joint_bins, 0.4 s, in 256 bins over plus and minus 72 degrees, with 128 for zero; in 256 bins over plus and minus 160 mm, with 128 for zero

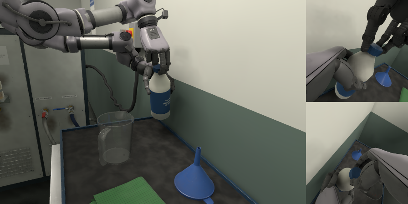R joints 58 -21 46 -35 -100 104, 683 -122 1262, 19 26 -95, 1 -96 -27, 31, tips 15 21 124, 22 67 125, 5 67 125, -12 43 56, -28 40 51. L joints 50 -19 41 35 -50 -4, 698 -100 1178, -9 -70 -71, -96 25 -12, 72, tips 14 -7 125, 25 -96 127, 5 -92 126, -15 -92 122, -37 -92 108. Torso joints 722. Camera 373 -718 1371, 41 85 -33, 91 -42 4

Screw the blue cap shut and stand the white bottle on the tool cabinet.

117 128 149 129 141 86 42 128 128 128 128 128 128 128 128 128 128 128 128 128 128 128 130 128 127 123 124 134 151 128 128 128 128 128 128 128 128 128 128 129 129 128 128 128 128
